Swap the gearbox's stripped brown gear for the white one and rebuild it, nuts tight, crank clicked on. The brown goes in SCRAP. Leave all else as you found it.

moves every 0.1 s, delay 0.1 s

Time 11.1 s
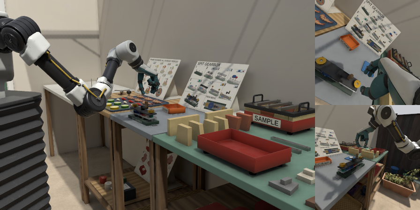C512 R487557603502600500585499553035t515522625i524572626m506572625r490540566l479539560e434555533

hold
R498498501
hold
hold
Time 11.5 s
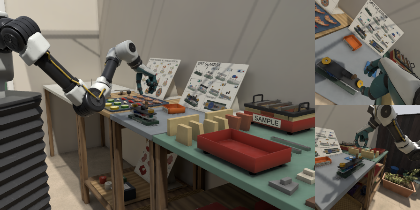C512 R486557605500600500584500555035t515522625i524572626m506572625r490540566l479539560e433555535

R498499502
R493499516500502500500
R488503532500503500500
R485520541500505500500
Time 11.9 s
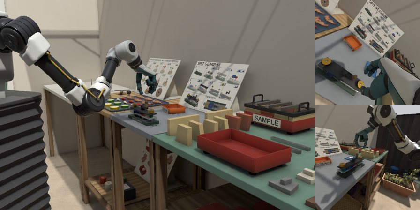C512 R486557605500600500584500554035t515522625i524572626m506572625r490540566l479539560e432555537

R486540537499506499500
R491552522
R496549508500502499500t500508500i500493500m500494500
R499532499t500514500i500487500m500488500
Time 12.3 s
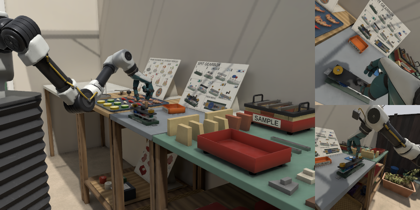C512 R481567619499600499587501549035t515522625i524572626m506572625r490540566l479539560e419558549

R499514498t500514500i500487500m500488500
Rt501504499i499497499m500498499l500500499
Rt502511496i499497498m500498498r500500498l500500498
R499501500t503521492i498492496m500493496r500500497l501500497
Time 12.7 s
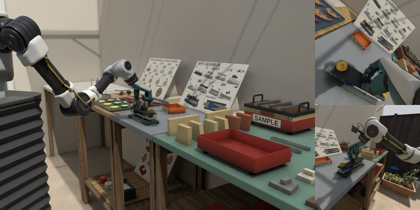C512 R480578620500600500588500548015t514531625i524560626m506561626r490540566l478539560e417560547

Rt503527489i498488495m500489495r500500497
Rr500500497l501501497
Rt503527489i498487496m499489495r500500497
Rt503526489i498488496r500500497l500500498
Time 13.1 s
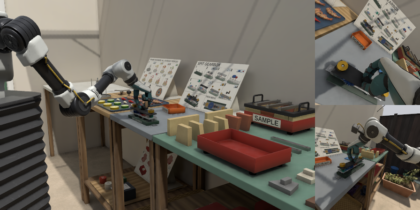C512 R480578620500600500588500548012t515534624i523560624m507561624r490540563l479539557e417560547

Rr500500497l500500498
Rl500500498
Rr500501497l500501498
R500497499
R500496499
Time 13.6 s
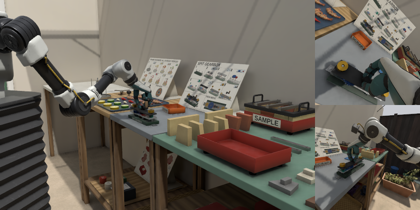C512 R480578620500600500588500548011t515534624i523559625m506560624r490540559l478540553e417560547

R500494499r500501498l500501498
R500493499
R500491499
R500490499t502526489r499502499
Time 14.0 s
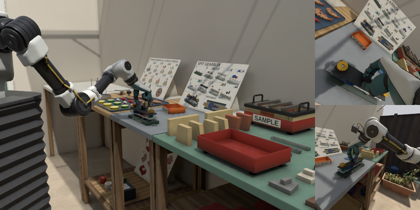C512 R480578620500600500588501548011t515534624i523560625m506560624r490541557l478541552e417560547

hold
hold
hold
Rt502522491i499489496m500490495
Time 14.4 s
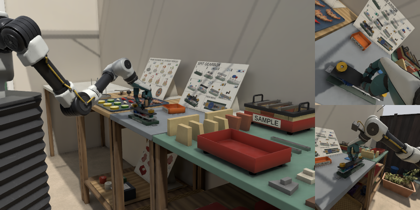C512 R480576620500600500588500548011t515534624i523560625m506561624r490543556l478542551e417560547

R500497500t501520493i499490497m500491496
R500490500t501523491i499489496m500490495
R498482501501500500500t502526490i498488496m499488495
R490479510502500501500t502526489
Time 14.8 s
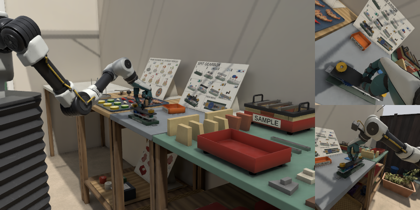C512 R480576620500600500588500548012t514534624i524559625m506561624r489543556l478542551e418559547

R479483521504500502500t502522491i498491496m499489495
R467491534507499504500t502517494i498493497m500491495
R460497542509499505500
R458505545510498505500i498493498
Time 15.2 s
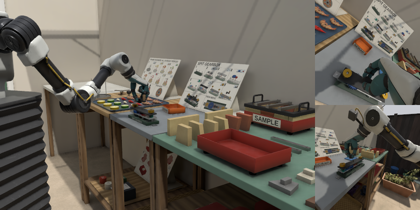C512 R474570627497600505588500548011t514534624i524559625m506561625r489543556l478542551e414558554

R459510545511499505500
R461520541511499506500
R465527537511499506500
R472536528509498505500t503518494i499491497m499490496
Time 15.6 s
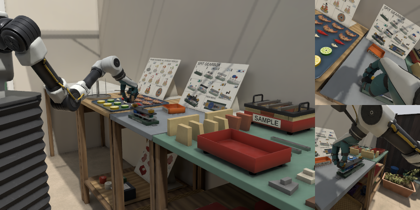C512 R461573642491598516587500550012t514534624i524560625m507562624r489543556l478542551e402557561

R481540519507499504500t503521492i498490496m499488495
R491535508t503524491i498489496m499487494
R497525502503500501500t503525490i498489496
R499512499
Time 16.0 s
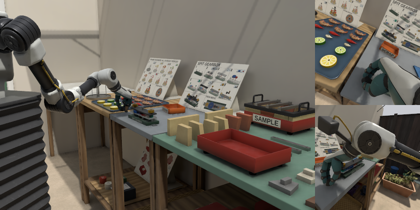C512 R451588653484595526586501551011t514534624i524559625m506561624r489543556l478542551e397559560

R499504499t502517494i499493498m499490496
hold
hold
hold
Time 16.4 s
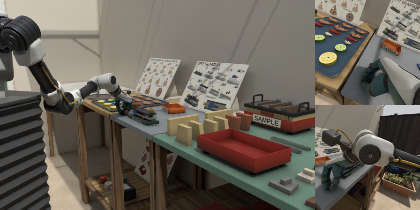C512 R451591653484595528586500551011t514534624i524559625m506561624r489543556l478542551e397559559

R499498499t501509498i499496499m500495498
Rt500499500i500499500m501500500
R499497499t500498500i500502500m500502500
R499495498t500497500i500504500m500504500
